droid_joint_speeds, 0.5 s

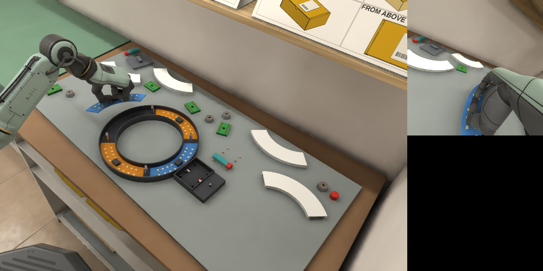R joints 26 6 114 -11 -84 24, 543 -244 837, 7 5 -100, 64 -77 0, 7, tips 23 36 129, 24 72 131, 8 54 76, -14 52 68. Torso joints 614. Base. Camera -176 -660 1510, 68 12 -72, 22 -97 5

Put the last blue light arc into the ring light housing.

[0.37, -0.02, -0.04, 0.55, 0.08, -0.93, 1.00, 0.000, 0.000, 0.000, 0.000, 0.000, 0.000, 0.000, 0.000, 0.000, 0.000, 0.000, 0.000, 0.000, 0.000, 0.000, 0.000]
